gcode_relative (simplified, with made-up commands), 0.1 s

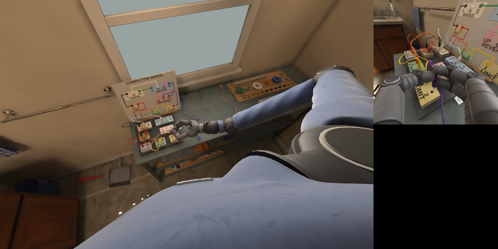R 557 -94 956, 45 79 -41, 87 -49 0, 0, tips 0 -13 160, 15 4 159, -15 12 161. Base. Head -19 58. Camera 120 -31 1734, 49 -17 -85, -33 -94 0

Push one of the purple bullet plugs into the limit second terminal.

G91 G1 X0.1 Y-0.3 Z-0.8
